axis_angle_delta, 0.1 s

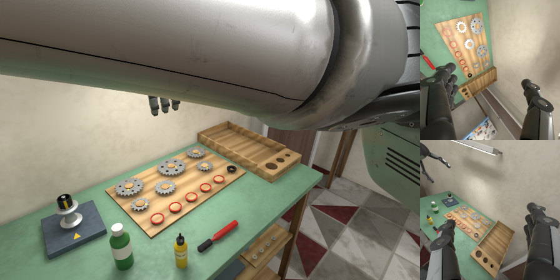R 512 -112 537, 51 81 -28, 85 -43 31, 126, tips 0 -75 145, 23 74 147, 0 74 147, -23 74 147. L 436 398 450, 62 -1 -78, 77 20 61, 121, tips 0 70 146, 23 -69 147, 0 -69 147, -23 -69 147. Base. Camera -116 427 603, 84 -24 -49, -27 -96 2

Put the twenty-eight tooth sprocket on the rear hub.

right position: 0.0 0.0 0.0; rotation: 0.67 -0.58 0.46 0.1
left position: 2.6 -0.4 -2.6; rotation: -0.65 -0.04 0.76 20.5; gripper: 12.3; thumb: 0.0 0.2 -0.1; index: 0.0 0.0 0.0; middle: 0.0 0.0 0.0; ring: 0.0 0.0 0.0
base: 0.0 0.0 0.0
